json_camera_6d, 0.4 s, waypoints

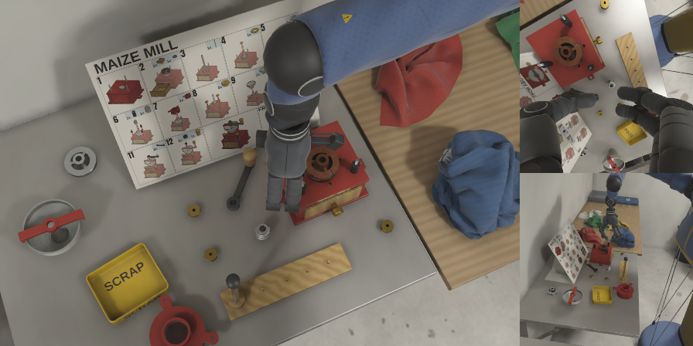R 44 14 1083, 0 46 89, -10 88 -46, 31, tips 0 -28 159, 15 25 160, -15 26 160. Base. Camera 1213, -1 -40 -92
{"arm": {"position": [0.044, 0.014, 1.083], "rotation": [0.995, 0.085, -0.045, -0.096, 0.884, -0.458], "gripper": 0.031, "thumb": [0.000, -0.028, 0.159], "index": [0.015, 0.025, 0.160], "middle": [-0.015, 0.026, 0.160]}, "base": [0.000, 0.000, 0.000]}

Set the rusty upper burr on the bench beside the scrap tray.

{"arm": {"position": [0.119, -0.050, 1.154], "rotation": [0.991, 0.114, -0.064, -0.131, 0.872, -0.472], "gripper": 0.031, "thumb": [0.000, -0.027, 0.159], "index": [0.015, 0.025, 0.160], "middle": [-0.015, 0.026, 0.160]}, "base": [0.000, 0.000, 0.000]}
